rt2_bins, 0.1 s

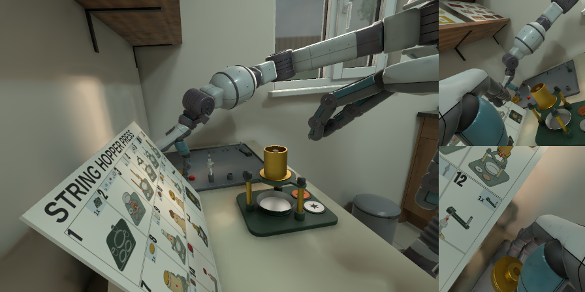R 899 -187 66, 0 0 -100, 97 23 0, 61, tips 21 17 153, 34 98 154, 9 98 154. L 536 192 234, 26 -36 -89, -51 73 -45, 119, tips 21 14 152, 30 -130 154, 6 -130 154. Base. Camera 742 435 344, -1 -95 -30, -100 4 -7

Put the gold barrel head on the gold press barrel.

0 118 128 143 128 128 134 157 128 128 128 128 128 128 128 128 128 128 128 128 128 128 128 0 128 128 128 128 128 128 128 128 128 128 128 128
